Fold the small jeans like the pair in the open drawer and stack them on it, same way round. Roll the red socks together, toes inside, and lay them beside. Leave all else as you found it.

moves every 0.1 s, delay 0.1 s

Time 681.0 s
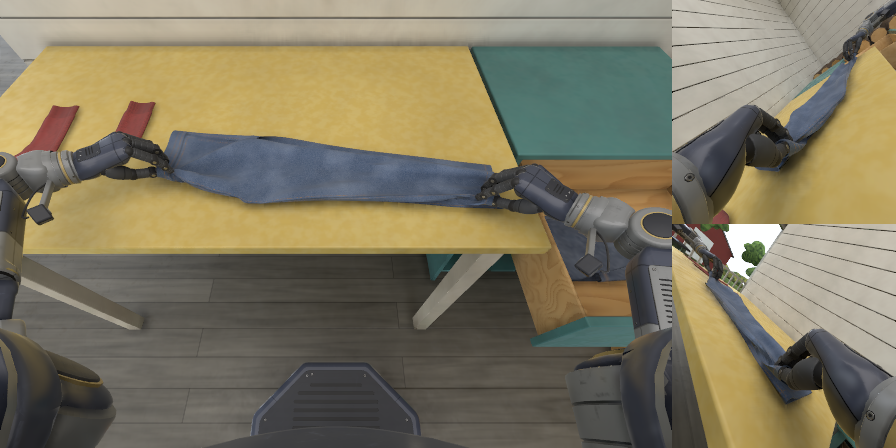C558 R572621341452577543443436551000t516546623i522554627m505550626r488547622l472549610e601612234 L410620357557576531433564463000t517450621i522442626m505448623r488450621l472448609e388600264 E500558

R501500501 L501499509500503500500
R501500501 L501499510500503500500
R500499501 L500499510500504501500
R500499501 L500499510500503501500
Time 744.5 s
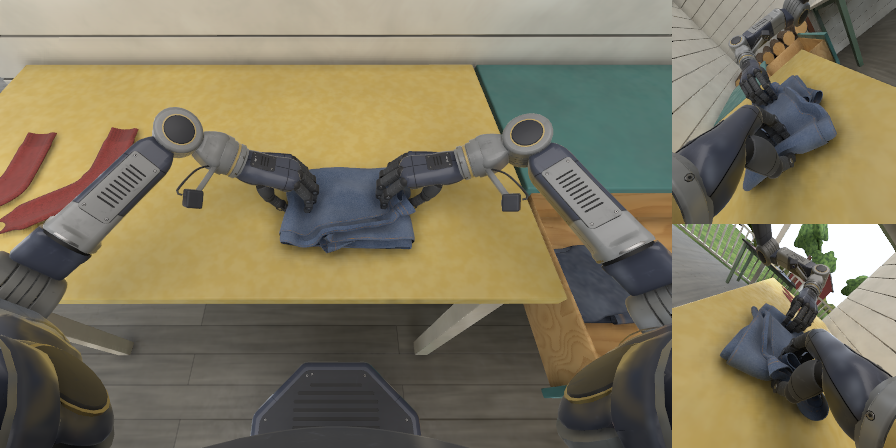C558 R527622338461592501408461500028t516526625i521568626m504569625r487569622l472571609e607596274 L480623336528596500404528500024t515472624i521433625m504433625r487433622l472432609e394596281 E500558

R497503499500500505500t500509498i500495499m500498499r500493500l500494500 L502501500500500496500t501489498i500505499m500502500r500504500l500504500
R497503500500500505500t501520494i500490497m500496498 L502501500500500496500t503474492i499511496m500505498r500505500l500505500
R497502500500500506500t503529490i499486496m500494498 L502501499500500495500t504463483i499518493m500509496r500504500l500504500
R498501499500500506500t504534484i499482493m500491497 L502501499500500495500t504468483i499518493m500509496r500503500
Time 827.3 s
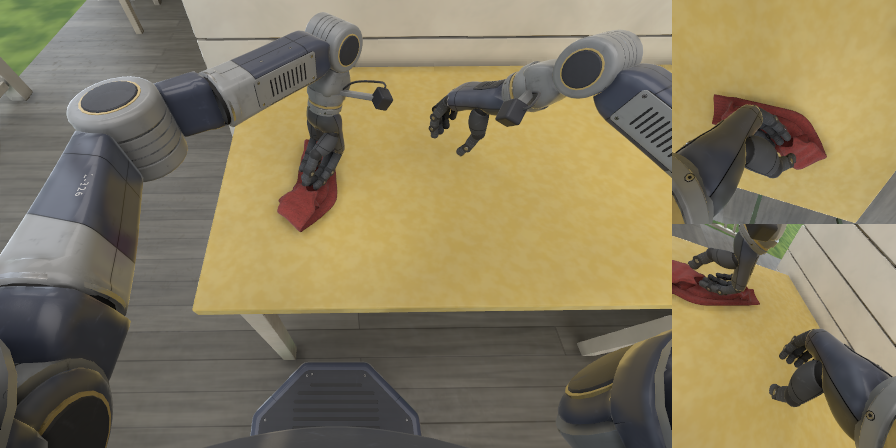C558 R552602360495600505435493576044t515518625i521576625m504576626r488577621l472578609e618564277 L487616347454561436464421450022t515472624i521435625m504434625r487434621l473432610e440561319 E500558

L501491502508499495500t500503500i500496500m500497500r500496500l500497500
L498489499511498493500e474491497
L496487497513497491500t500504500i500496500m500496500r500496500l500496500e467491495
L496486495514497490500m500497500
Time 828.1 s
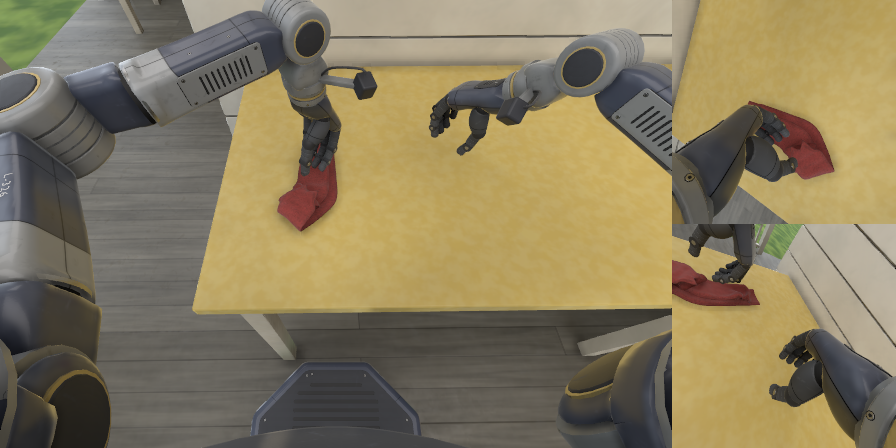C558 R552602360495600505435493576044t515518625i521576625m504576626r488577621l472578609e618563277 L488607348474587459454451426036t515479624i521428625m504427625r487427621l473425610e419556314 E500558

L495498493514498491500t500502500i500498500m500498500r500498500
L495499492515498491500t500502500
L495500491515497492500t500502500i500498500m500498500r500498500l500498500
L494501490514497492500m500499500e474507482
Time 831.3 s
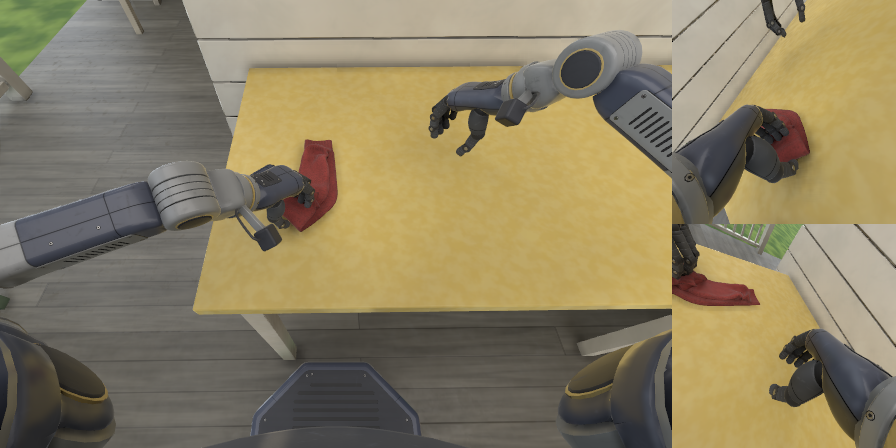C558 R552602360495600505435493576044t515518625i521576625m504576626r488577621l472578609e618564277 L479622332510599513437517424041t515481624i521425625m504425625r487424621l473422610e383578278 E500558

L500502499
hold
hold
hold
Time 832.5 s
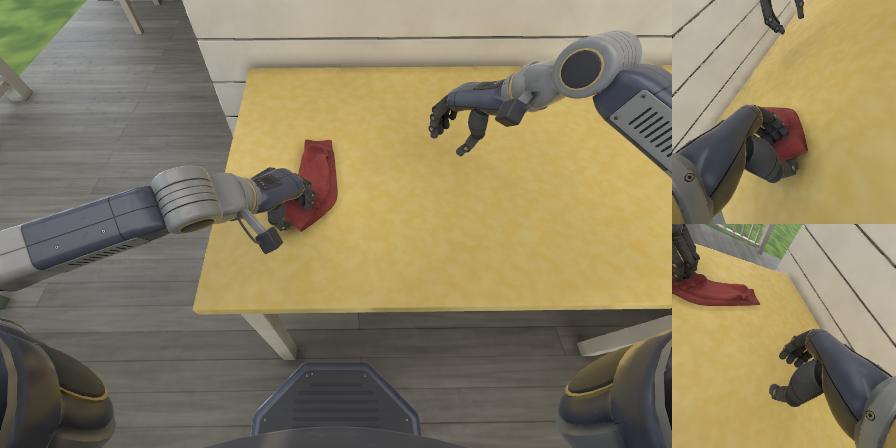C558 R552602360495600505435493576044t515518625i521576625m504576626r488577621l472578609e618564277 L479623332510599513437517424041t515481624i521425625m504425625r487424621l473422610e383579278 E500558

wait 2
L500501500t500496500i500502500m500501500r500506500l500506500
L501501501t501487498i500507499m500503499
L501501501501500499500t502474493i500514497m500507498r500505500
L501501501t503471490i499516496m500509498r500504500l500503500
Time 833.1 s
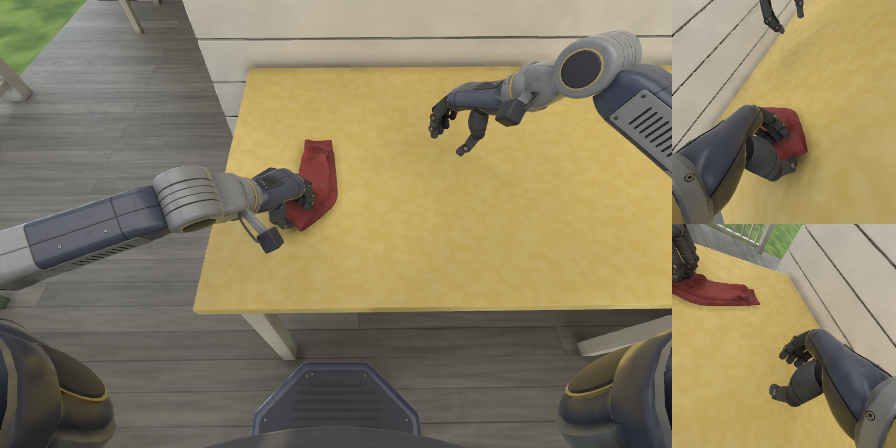C558 R552602360495600505435493576044t515518625i521576625m504576626r488577621l472578609e618564277 L479623333511598514437517424023t516468622i521432624m504428624r487430621l473428610e383580278 E500558

L501501501501499499500t504467485i499519494m500512497r500504500l500504500
L501500501501500499500i499515495m500511498r500505500l500505500
L501500501501500499500t502482491i500516495m500509498r500505500l500506500
L501500501502500498500t502484493r500505500l500505499
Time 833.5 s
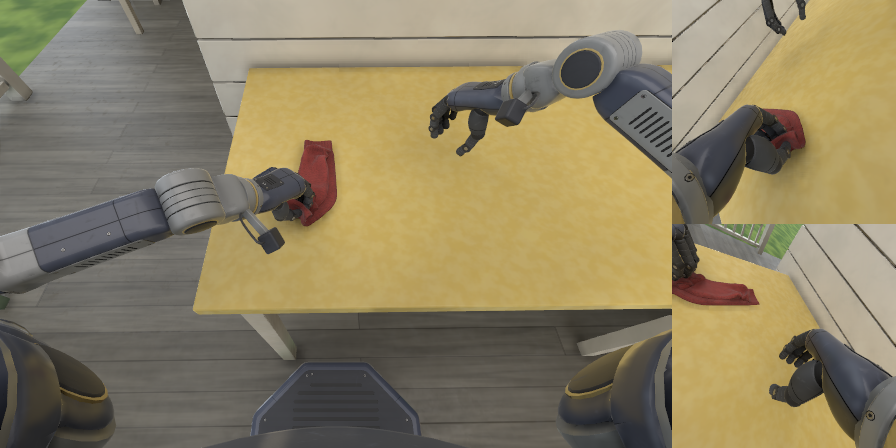C558 R552602360495600505435493576044t515518625i521576625m504576626r488577621l472578609e618564277 L480623333512598515437519424001t517453617i520437623m504437623r487435621l473432610e383581278 E500558

L501501501502500498500t501486494i500516496m501507499r500505500l500505499
L501500500503500498500t501488495i500515496m501506499r500504500l500504500
L501500500503500498500t500489496r500504500l500504500
L501500500502500498500t500493498i499512497m500505499r500503500l500503500
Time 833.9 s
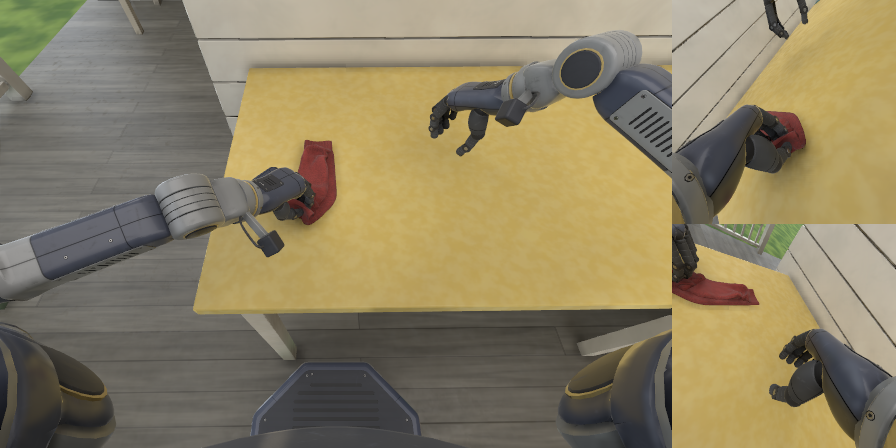C558 R552602360495600505435493576044t515518625i521576625m504576626r488577621l472578609e618564277 L481623334515597519438524425000t518454619i521438625m504439624r487440621l473438609e383583276 E500558

Lt499498500i499509498m500503500r500503500l500503500
Lt498501501i499507498
Lt498503502i500505499m500502500r500502500l500502500
Lt498504502i500504499m500501500
Lt499503501i500502499r500502500
Lt499502501i500501500l500501500
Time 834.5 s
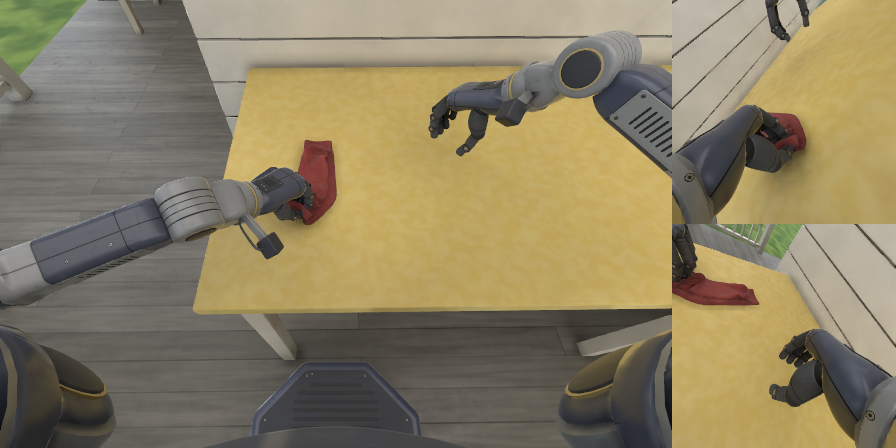C558 R552602360495600505435493576044t515518625i521576625m504576626r488577621l472578609e618564277 L481623334516597520439526425004t516460623i521442625m504441625r487445622l473443609e383585275 E500558

Lt499502501
Lt499502500
Lt499502500r500501500l500501500
hold
Lt500501501
hold
L500501500501500499500
L500501500503500498500t500501500i500499500m500500501r500499500l500499500
L500501500505500496500t500499500i500501500m500502501r500496500l500496500
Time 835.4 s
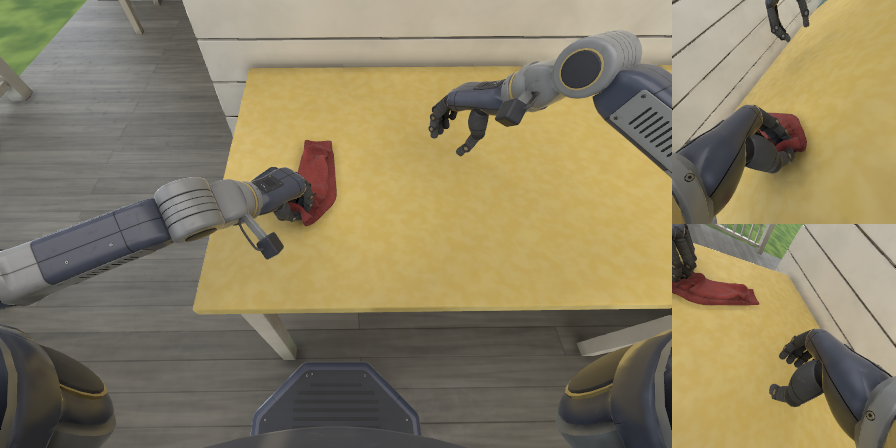C558 R552602360495600505435493576044t515518625i521576625m504576626r488577621l472578609e618564277 L481623334517596520439526426007t515464624i521442625m504441624r487446622l473444609e383585274 E500558

L500501500506500495500t500491498i500504499m500501500r501500500l500499500
L500502500506500495500t502480493i499510497m500503498r500501500l500501500
L501502501506500495500t504468484i499517493m500507496r500503500l500503500
L501501501506500495500t506462477i499522490m501511495
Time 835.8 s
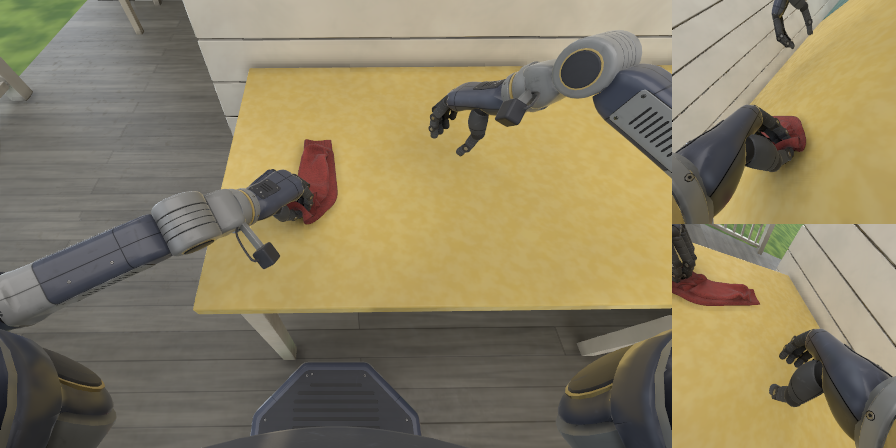C558 R552602360495600505435493576044t515518625i521576625m504576626r488577621l472578609e618564277 L481624335523593528441536428003t515460624i521443625m504442625r488445622l473443609e383591267 E500558

L500500500t506463477i499523489
hold
Lt506463477m500511495r500501500l500501500
Li499524489
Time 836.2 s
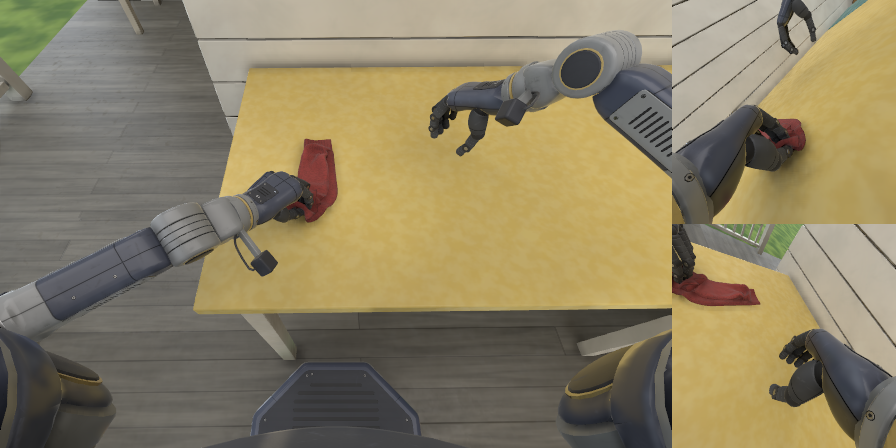C558 R552602360495600505435493576044t515518625i521576625m504576626r488577621l472578609e618564277 L482624336527591533442543430001t515458623i520442625m505442625r487447622l473445609e384594263 E500558

hold
Lt506463477r500501500l500501500
Lm501512495
hold
hold
Lt505463477
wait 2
L500498500499499501500
L501496500497498502500
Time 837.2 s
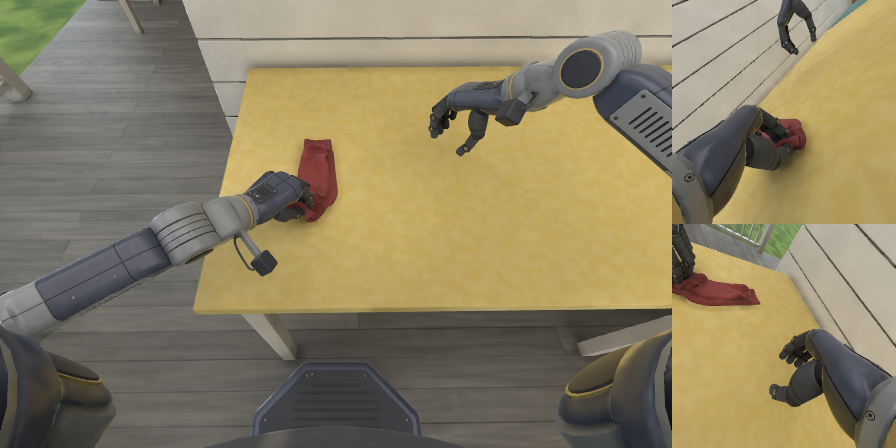C558 R552602360495600505435493576044t515518625i521576625m504576626r488577621l472578609e618564277 L482624336527591533442542430000t516457623i522442626m505443625r487448622l473446609e384594263 E500558

L502493501495498504500
L502490502493497505500i497525488
L502488502490496507500
L503488503489495508500
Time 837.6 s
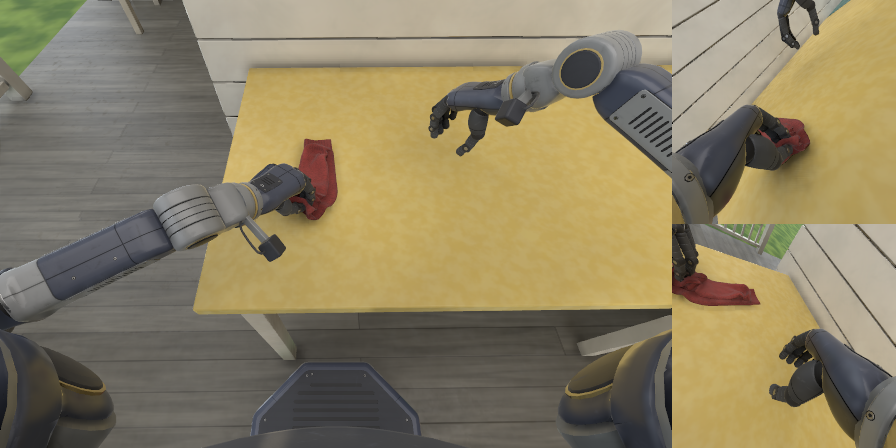C558 R552602360495600505435493576044t515518625i521576625m504576626r488577621l472578609e618564277 L482621336520595525443532424000t516457623i522442626m505443625r487448622l473446609e385591270 E500558

L503489504488494508500e514474542
L503491504487494508500
L503492505487494508500
L504492505488494507500
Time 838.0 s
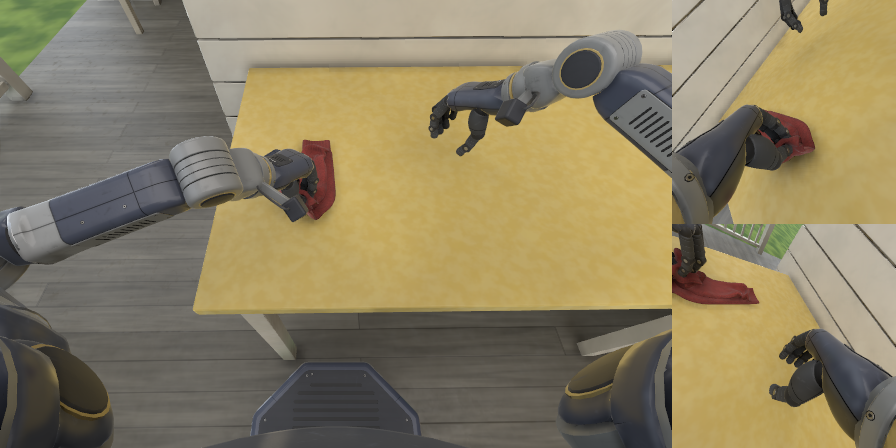C558 R552602360495600505435493576044t515518625i521576625m504576626r488577621l472578609e618564277 L483616337506600507448510415000t516457623i522442626m505443625r487448622l473446609e390581288 E500558

L504493505488494507500
L504495506487494507500
L503496506489494507500
L503497504491495506500
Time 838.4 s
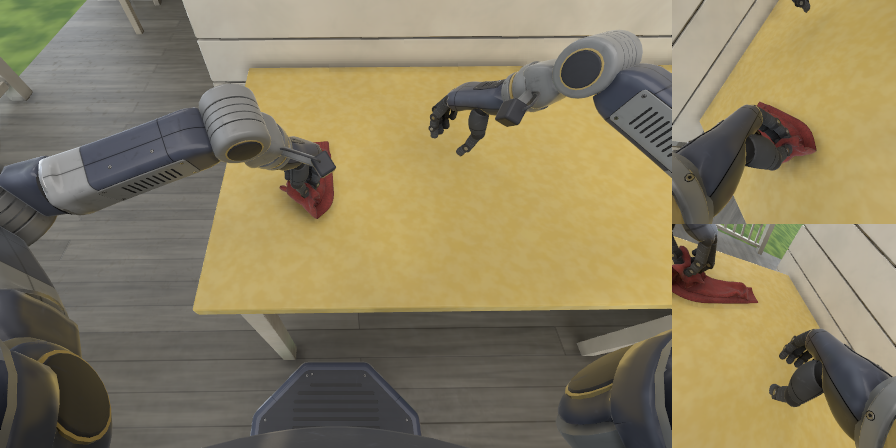C558 R552602360495600505435493576044t515518625i521576625m504576626r488577621l472578609e618564277 L484614340496599488456488411000t516456622i522442626m505443625r487448622l473446609e398573300 E500558

L502498503493497504500
L501499502495498503500
hold
L500500499499499501500
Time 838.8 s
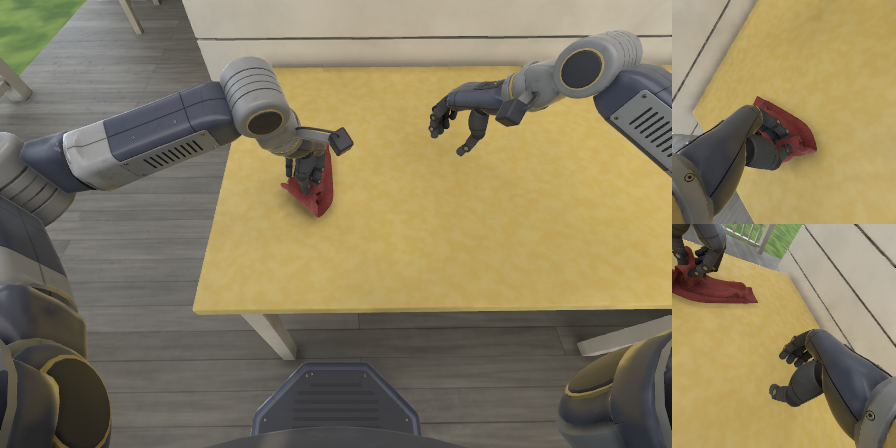C558 R552602360495600505435493576044t515518625i521576625m504576626r488577621l472578609e618564277 L485613341491597478461476411000t515456622i523442626m505443625r487448622l473446609e405569306 E500558

hold
hold
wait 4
L499499500499499500500
L500499501497498500500
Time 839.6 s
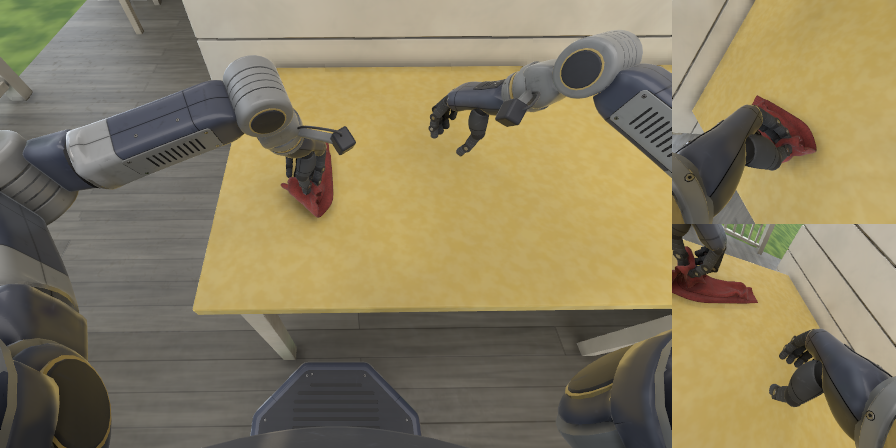C558 R552602360495600505435493576044t515518625i521576625m504576626r488577621l472578609e618564277 L485614341490597478462476411000t515456622i523442626m505443625r487448622l473446609e405569306 E500558

L500500502495498501500
L501501503494497502500
L501500504492495503500e511493508
L501501505490494503500
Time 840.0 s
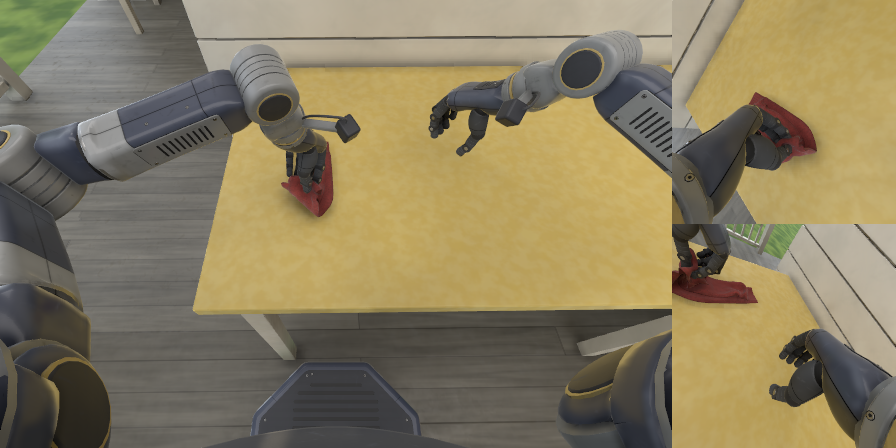C558 R552602360495600505435493576044t515518625i521576625m504576626r488577621l472578609e618564277 L486614342490595469467468411000t515456622i523442626m505443625r487448622l473446609e407568307 E500558

L501502508489493503500
L502502509488493504500
L502502510487493504500
L502503510487492503500
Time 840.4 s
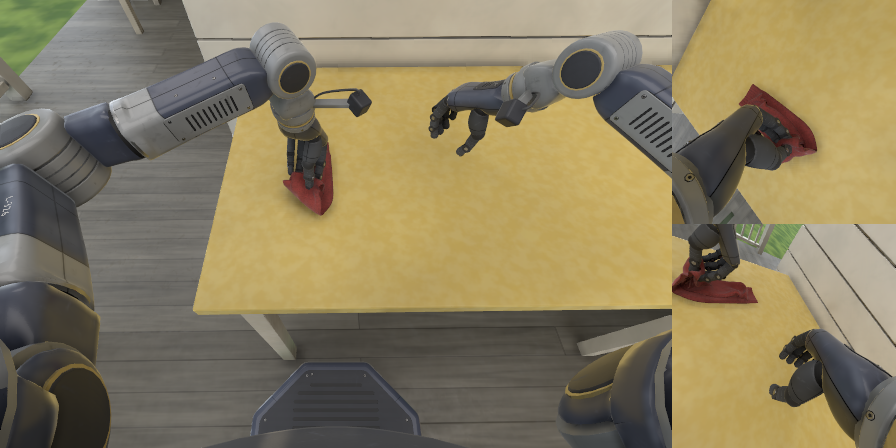C558 R552602360495600505435493576044t515518625i521576625m504576626r488577621l472578609e618564277 L486615345489586450480448417000t515456622i523442626m505443625r487448622l473446609e417566313 E500558

L501504511487492503500
L500505512487492502500
L500506512488492501500
L500506511490493501500
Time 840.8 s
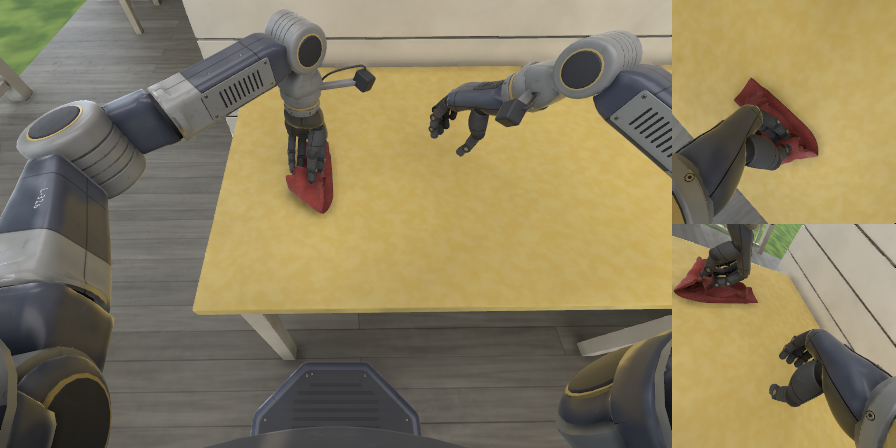C558 R552602360495600505435493576044t515518625i521576625m504576626r488577621l472578609e618564277 L487616350493575434490434426000t515456622i523442626m505443625r487448622l473446609e424566315 E500558

L499505509492495501500r500501500
L499504508494496501500
L499503506495497501500
L499502503497498501500
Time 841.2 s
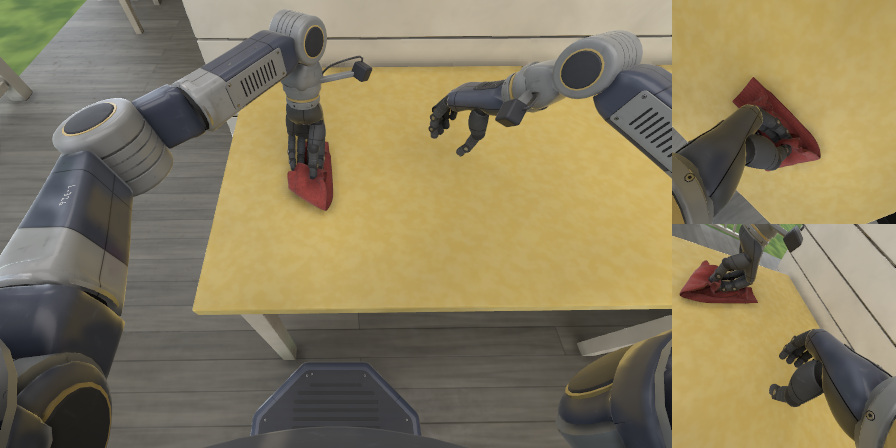C558 R552602360495600505435493576044t515518625i521576625m504576626r488577621l472578609e618564277 L487618354497565424497424435000t514456622i523442625m505443625r487449622l473446609e434567317 E500558

L499501501499499500500
hold
hold
L499499499500500500500
hold
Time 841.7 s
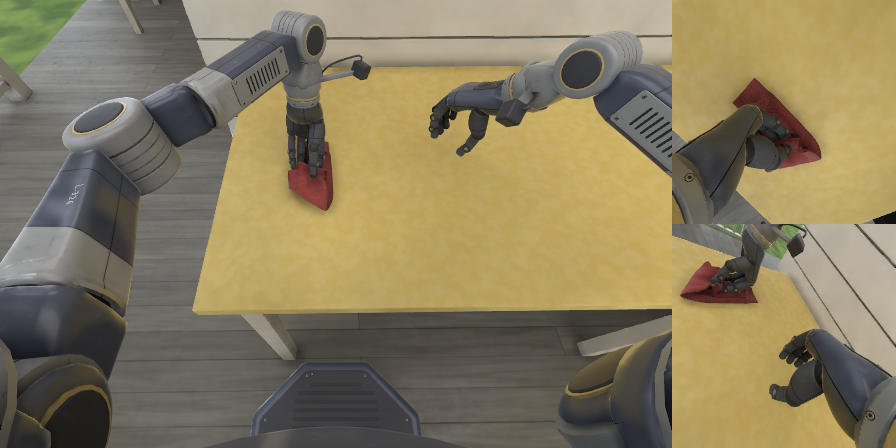C558 R552602360495600505435493576044t515518625i521576625m504576626r488577621l472578609e618564277 L487619355498565424498424435000t514456622i523442625m505443625r487449622l473446609e435567318 E500558

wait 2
L502499498
L504499499499500500500t506465478i497524489
L503499499t505473486i497519492m500510496r500499500l500499500
L501499499t502492497i498508497m500504498r500495500l500496500
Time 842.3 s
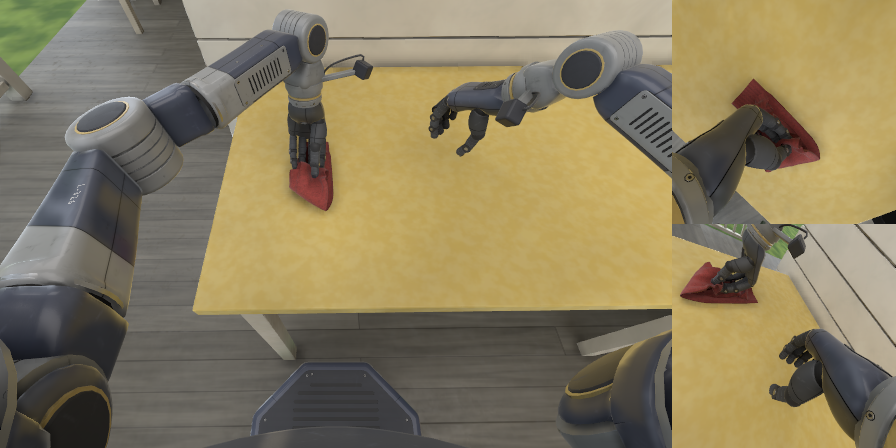C558 R552602360495600505435493576044t515518625i521576625m504576626r488577621l472578609e618564277 L489618355498564423498423436000t514456622i522442626m505443625r487449622l473446609e437567318 E500558

L500499499t502507502i500501500m499500500r500493500l500494500
Lt502510502i501498500m500497500r500492500l500493500
L499498500t502511502i501497500m500496500r500494500l500494500
Lt501508501
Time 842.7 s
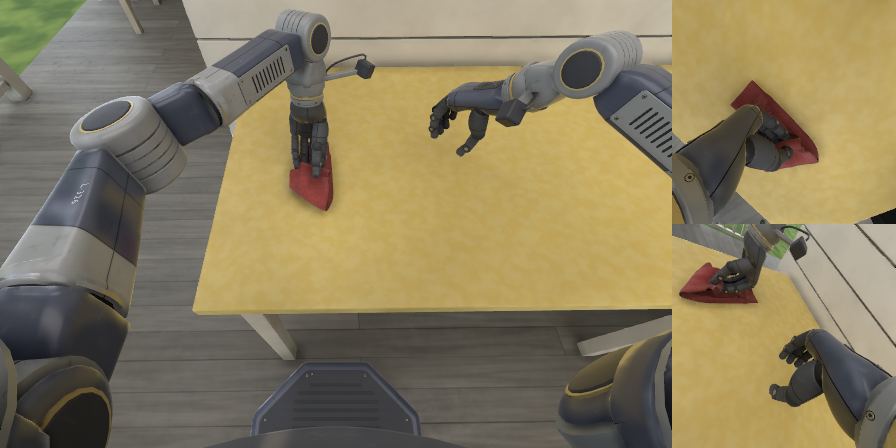C558 R552602360495600505435493576044t515518625i521576625m504576626r488577621l472578609e618564277 L489618355498564423498423436005t515462624i521442626m504442625r487442622l473440609e437566318 E500558

L499498499t500505500i500496500m500496500r500496500l500496500
L499497499
L499497501501499500500t499502500i500496500m500497500r500496500l500496500
L500497503502500500500t500502500i500497500m500497500r500497500l500497500
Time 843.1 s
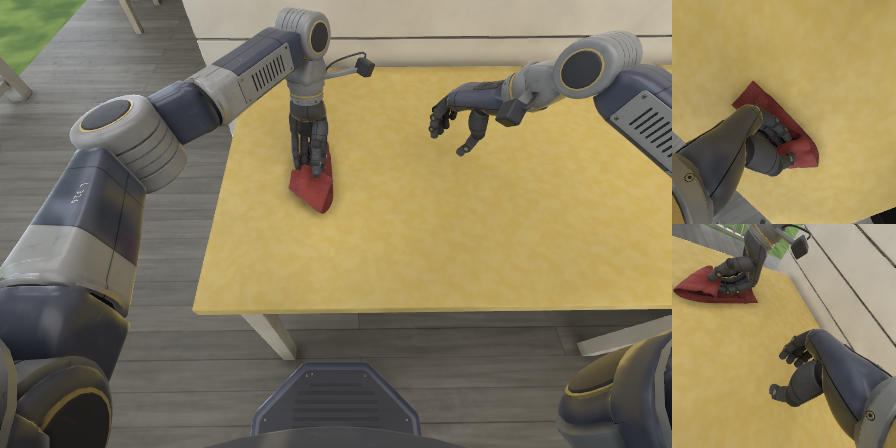C558 R552602360495600505435493576044t515518625i521576625m504576626r488577621l472578609e618564277 L489617355498564423498423436018t515470625i521437626m504437625r487436622l473435609e437566318 E500558

L500497508502500500500t500502500
L499497512503500500500t500502500i500498500m500498500r500498500l500498500
L499497514503500500500
L499496514504500500500t500503500i500497500m500498500r500497500l500497500
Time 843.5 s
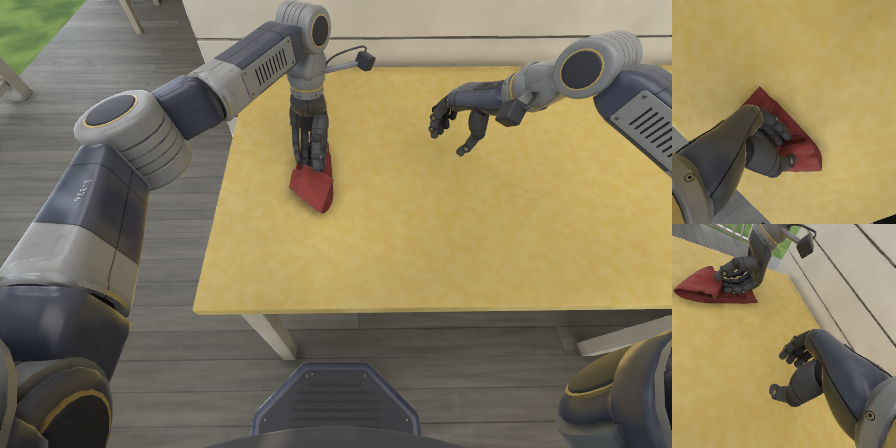C558 R552602360495600505435493576044t515518625i521576625m504576626r488577621l472578609e618564277 L489617360498567425498425433024t515472625i521434626m504434625r487433622l473432609e441564319 E500558

L499494509506500500500t500502500m500498500r500498500e501492501
L498492503509501500500t500503500i500497500m500497500r500497500l500497500e486493499
L497489499512502499500m500497500e476494498
L497486497514502499500t500503500i500497500m500497500r500497500l500497500
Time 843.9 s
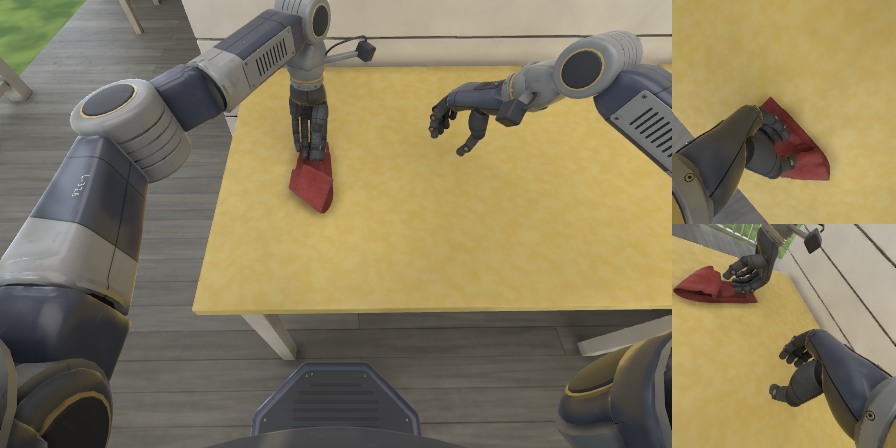C558 R552602360495600505435493576044t515518625i521576625m504576626r488577621l472578609e618564277 L489614363498573431498431427028t515475625i521431626m504432625r487431622l473429609e439561318 E500558

L498483497516502499500t500503500i500497500m500497500r500497500l500497500
L499483497516503499500t500503500l500497500
L499486496515503499500t500504500i500497500m500497500r500497500l500497500
L498490496515503498500m500497500l500497500
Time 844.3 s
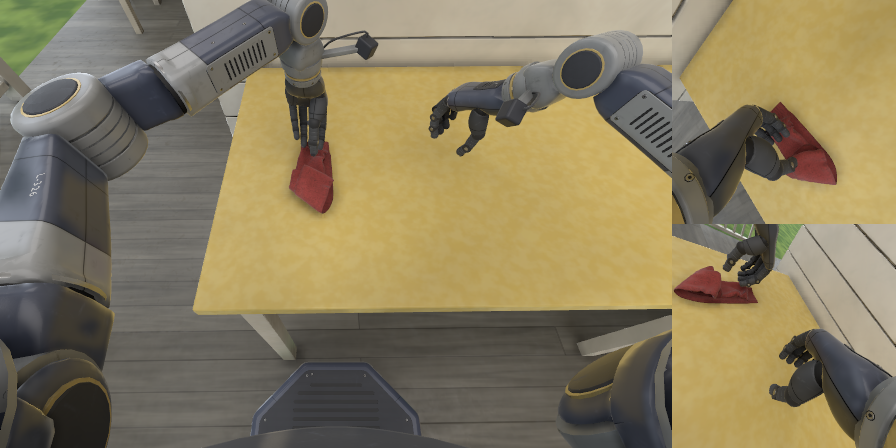C558 R552602360495600505435493576044t515518625i521576625m504576626r488577621l472578609e618564277 L488609364496587450494450414035t515478625i521428626m504428625r487427622l473425609e427559317 E500558

L498495495516504497500t500503500i500497500m500497500r500497500l500497500
L498498493516505497500t500503500i500497500m500497500r500497500l500497500
L498499489516505497500t500503500r500497500e475503489
L497499487517505497500t500503500i500497500m500497500r500497500l500497500e475502488
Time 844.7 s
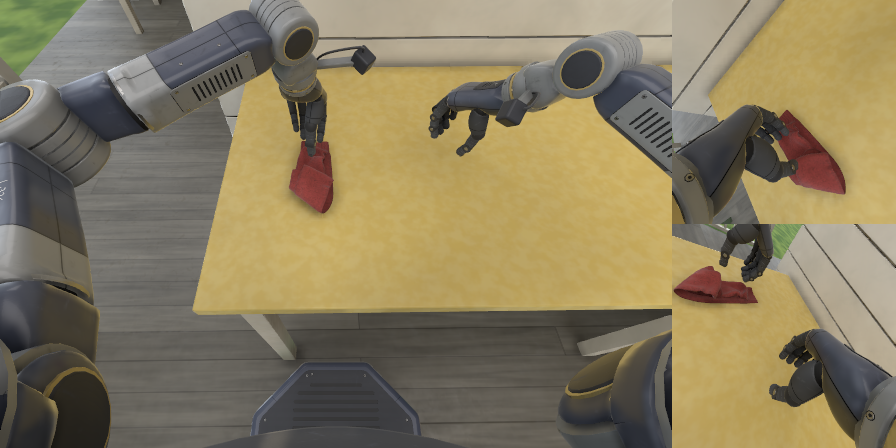C558 R552602360495600505435493576044t515518625i521576625m504576626r488577621l472578609e618564277 L488606363497596473487473405042t515482625i521424626m504424625r487424622l473422609e417559313 E500558

L496500484517506497500t500503500e474506486
L496500482516506497500t501503500i500497500m500497500r500497500l500497500e477508486
L496499481516505496500e476508484
L496500482515505497500
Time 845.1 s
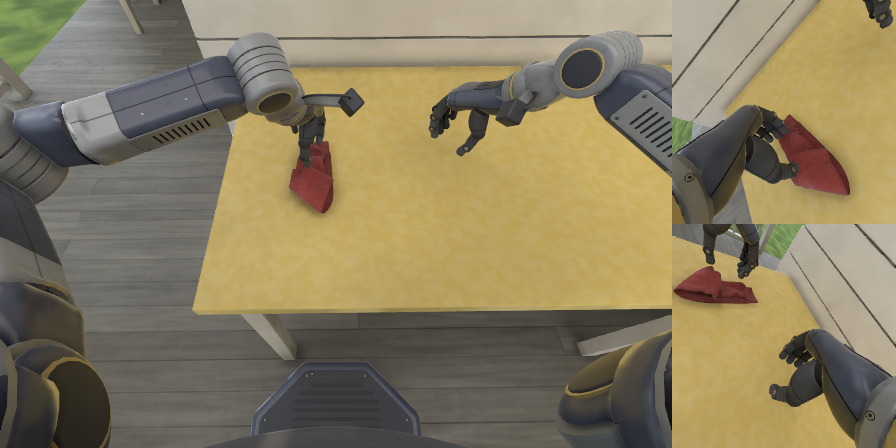C558 R552602360495600505435493576044t515518625i521576625m504576626r488577621l472578609e618564277 L487606357501600502477502403050t515485625i521421626m504421625r487420622l473418609e403562305 E500558

L498500488509503498500t500501500
L500500495503501499500
hold
hold
